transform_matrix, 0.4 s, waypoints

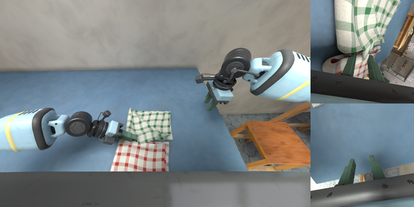R 482 -247 926, 0 1 -100, 100 -1 0, 34. L 356 105 844, -2 -76 -65, -1 -65 76, 27. Base. Head 0 52. Camera 188 0 1307, 62 0 -78, 0 -100 0
right matrix: 0.013 1.000 0.001 0.482 1.000 -0.013 0.009 -0.247 0.009 0.001 -1.000 0.926; gripper: 0.034
left matrix: 1.000 -0.010 -0.016 0.356 -0.019 -0.647 -0.762 0.105 -0.002 0.762 -0.647 0.844; gripper: 0.027
base: 0.000 0.000 0.000
head: -0.001 0.902

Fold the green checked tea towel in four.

left matrix: 1.000 -0.010 -0.016 0.354 -0.019 -0.647 -0.762 0.077 -0.002 0.762 -0.647 0.838
head: -0.003 0.900
